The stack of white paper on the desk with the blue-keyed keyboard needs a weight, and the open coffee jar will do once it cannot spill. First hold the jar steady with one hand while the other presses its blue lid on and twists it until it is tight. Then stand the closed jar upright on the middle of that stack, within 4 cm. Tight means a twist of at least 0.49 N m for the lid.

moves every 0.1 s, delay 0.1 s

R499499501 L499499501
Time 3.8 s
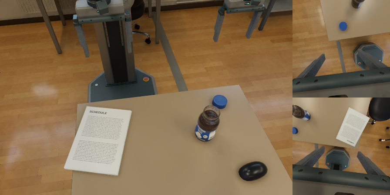C551 R465620397500600500401500486128e382556415 L584641442500600500401500486128e606555523

R501502500499499500500 L499500502498499500500
R504505499499496500500 L500503502496498499500
R512513497497491499500 L501508504492495498500
R521522494495486498500 L503515505487491497500
R525527493494483498500 L504518506484489496500
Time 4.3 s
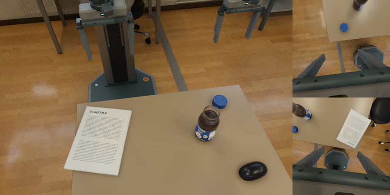C551 R469624396501600497403500477128e385558414 L585644443502600492402500480128e609561529

R526526493494482498500 L503520506483488495500e512543534
R523524493494483498500 L502519505484488495500e505524528
R523524493494483497500 L502518504484489494500e498501523
R527529491493479496500 L502524505484487493500e497496517
R535535489492474494500 L502532505483484492490
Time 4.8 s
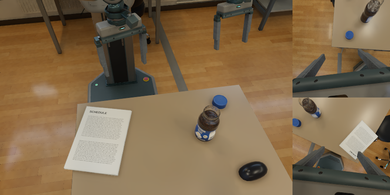C551 R482638392507599488415500447128e392566411 L587655445516593466408501460127e611570542

R541539488490472492500 L499536499488484495500
R544540489490472490500 L496534491495486499490
R538534491490476490500 L496528487502489502500
R529525493492483491500 L496519488506493503500
R521517495494489492500 L495512490508495505500
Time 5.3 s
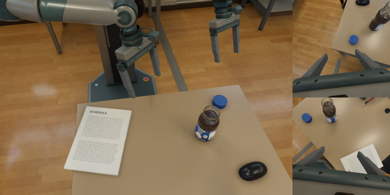C551 R498653387523595482438500422128e398580408 L586667441523591466417500445107e615600537

R517513497495492493500 L493508491508497505500
R516513497495492493500 L492508489508498505500
R518515496495492492500e503517498 L492509486509498505493
R527522494493491488500 L492512479512496508500
R536530492491490484500 L490515471515493511500
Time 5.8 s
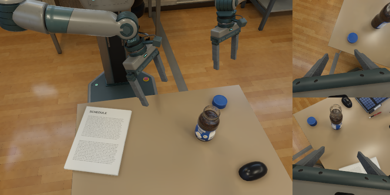C551 R507660385537590478449500414128e398588407 L584672436515597480419500441100e610628523

R544536490489491479500 L489519463515490513500e478534433
R548537488488493476500 L489521460513486512500e480519438
R549537488488496475500 L493524460509482508500e484507449
R549536490488498475500 L496526462505480505500e488499460
R544534491489499476500 L499525467502480502500e491496470
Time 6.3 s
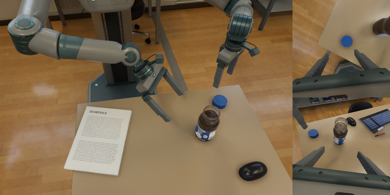C551 R531678378569565468458500409128e400614408 L580684417500600501437501423100e602637497

R538530492490500478500 L501523473500481501500e494496479
R528522494492501483500 L501517481499485499500e495499486
R519515496494501488500 L501512488498489499500
R509507497 L500505494
R503503499
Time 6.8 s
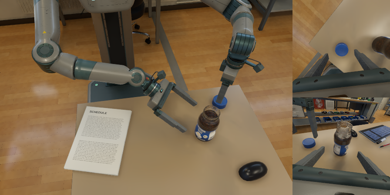C551 R541687376579548463458500409128e404639416 L580690410500600501452501413100e600636491

R500499500499501498500
L499499500
R499499501
hold
hold
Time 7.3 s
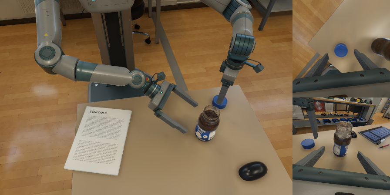C551 R541687376580547462457500410128e404641417 L580690409500600500452500412100e600636491

hold
R499498501
R498497502 L498497502
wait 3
R503501499 L499502501500500500497
R508503497 L499506501
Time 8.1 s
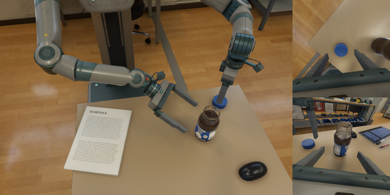C551 R541687376580547462457500410128e404641417 L580690409500600500452500412100e600636491

R517508493 L499514501
R525512489 L500520501500500500495
R530515487500500501500 L500525501
R531514486 L500526501
R528510487 L499524501
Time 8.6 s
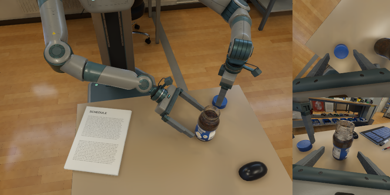C551 R551692372580547462457500410128e419639419 L580698409500600500452500412092e599640492

R524505489 L499520501
R517501492 L499513500
R510500495 L499507501
R504499498 L499503501
hold
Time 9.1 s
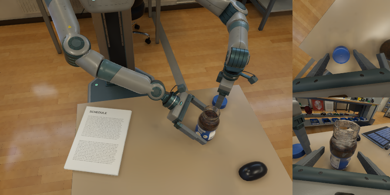C551 R560695367580547462457500410128e431635422 L580706409500600500452500412092e598642493

hold
R498499502500500500460 L499499501500500499460
R499499502500500500460 L499498501500500499460
R499499502500500500460 L499498501500500500460
R499499501500500500460 L499498500500500500490
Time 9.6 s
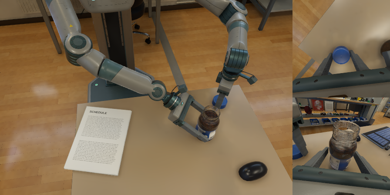C551 R560694367580547462457500410088e431635422 L580706410500600500452501412064e598642493

R498499502500500500460 L499499501500500500490
R498499501500500500490 L499499501500500500490
R498499501500500500490
R498499502500500500490
hold
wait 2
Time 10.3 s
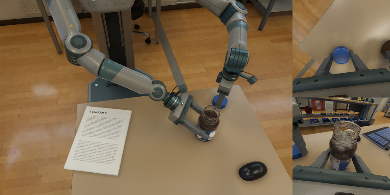C551 R560694367580547462457500410076e431635422 L580706410500600500452500412064e598642493

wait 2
L499494500
L498489499499499500500
L497479496499497500500
L496471492500494500500
L495461485500489500500
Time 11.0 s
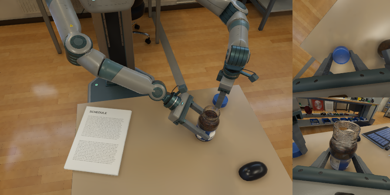C551 R560694367580547462457500410076e431635422 L580700408500600500455500411064e598641491

R498499501 L493454479500484500500e493485470
L491450473500481500500e494475466
L490448471500479500500e494466462
L489449469500478500500e493462463
L489450469500478500500e492459464
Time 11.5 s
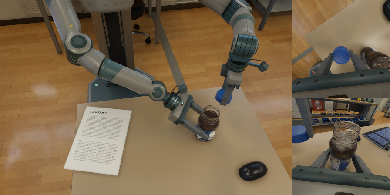C551 R560694367580547463457500410076e431634422 L576679397500600500482500402064e595629477

L490455469499478500500e490461465
L490461469499478500500e487465466
L490469469499478500500e484471468
L490475469499478500500e481477468
L491480472499480499500
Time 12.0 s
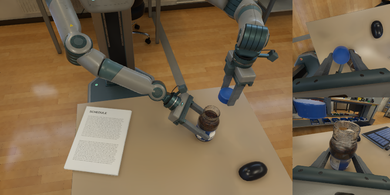C551 R560694367580547462457500410076e431634422 L572663381499600500519500402064e590614464

L492484476499483499500
L493489483499487499500
L495492489500491500500
L497495495
hold
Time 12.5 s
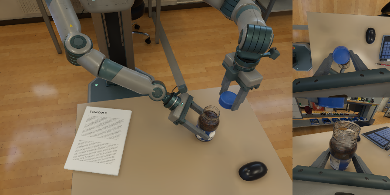C551 R560694367580547462457500410076e431634422 L570659375500600500535500406064e584611456

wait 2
L496500499
L491501497
L483502494500500499500
L476503492
L471504490
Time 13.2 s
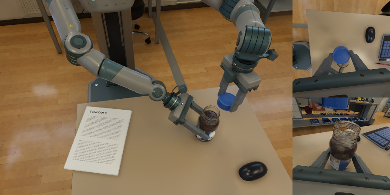C551 R560694367580547462457500410076e431634422 L566659373500600500535500406064e581612454

L470505490
L476507492
L483509495
L491508498
L495506499
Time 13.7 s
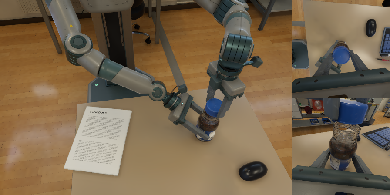C551 R560694367580547462457500410076e431634422 L556663369501600500535500406064e576614450

hold
hold
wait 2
L499499502
L499500502
L499502502
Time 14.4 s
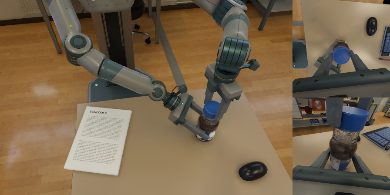C551 R560694367580547462457500410076e431634422 L556665369500600500535500406064e576615450

L499503501
L499504501
L499505501
L499506501
L499506501
